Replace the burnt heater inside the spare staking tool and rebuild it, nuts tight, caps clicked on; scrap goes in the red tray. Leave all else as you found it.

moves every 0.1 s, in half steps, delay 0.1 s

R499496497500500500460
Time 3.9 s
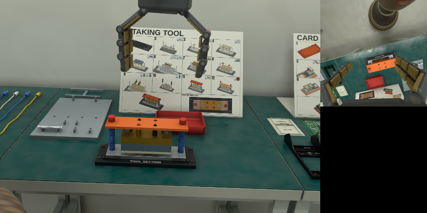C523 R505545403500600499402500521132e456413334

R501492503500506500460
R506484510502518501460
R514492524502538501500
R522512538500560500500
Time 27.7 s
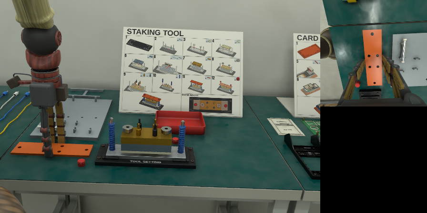C523 R435605433500600500499500600058e434446380

R502498497
hold
R504486498
R503468499
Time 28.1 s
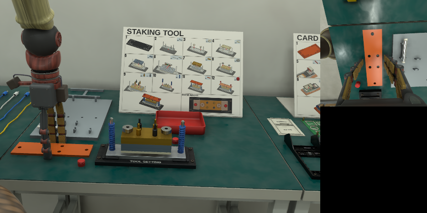C523 R436605433500600500499500600070e434446380

R501454498
R499450497
R501460498
hold
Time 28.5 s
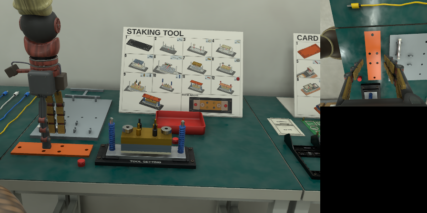C523 R436597433500600500499500600070e434440376

hold
hold
R501496498
R504484498500500500460
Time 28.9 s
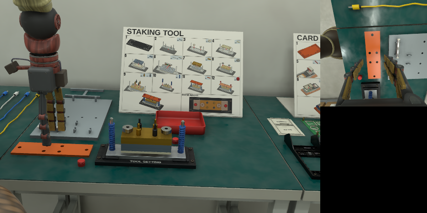C523 R436596433500600500499500600070e434439375

R509464496500500500460
R525446493502500501460
R547436490
R572436488500500500460
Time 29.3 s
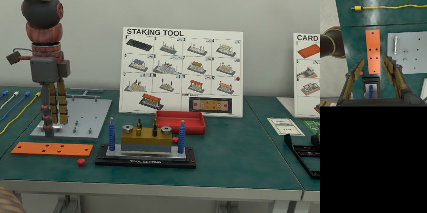C523 R439588433500600501499499600061e435435371

R586444487498500499460
R591454486498500499466
R594458485
R596462486
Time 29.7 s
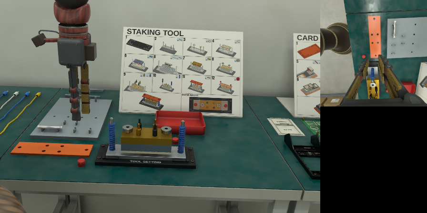C523 R457577430499600501499499600027e443429363

R599470486
R601476485
R601482485
R594492485
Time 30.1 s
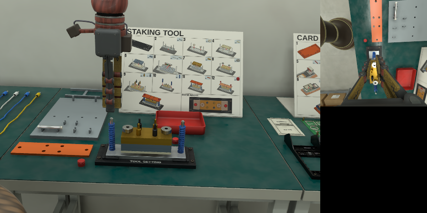C523 R478571428499600500499500600015e452427359

R580506486
R557514489
R531518495
R511514497
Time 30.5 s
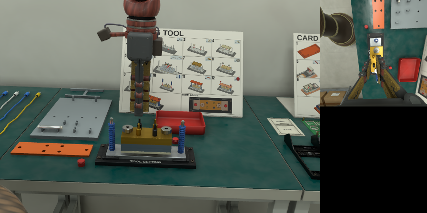C523 R493573425499600500499500600015e460429359

hold
R499498497
hold
hold
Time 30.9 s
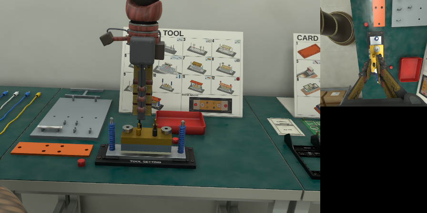C523 R494575425500600500499500600015e461430360

R498512499
R499526497
R499532497
R501526498
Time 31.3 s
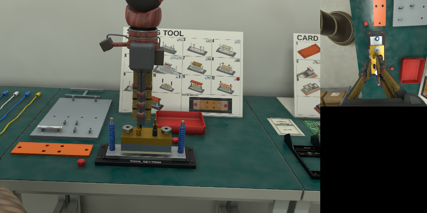C523 R494579425500600500499500600015e462431361

R499514497
R499502497
hold
hold
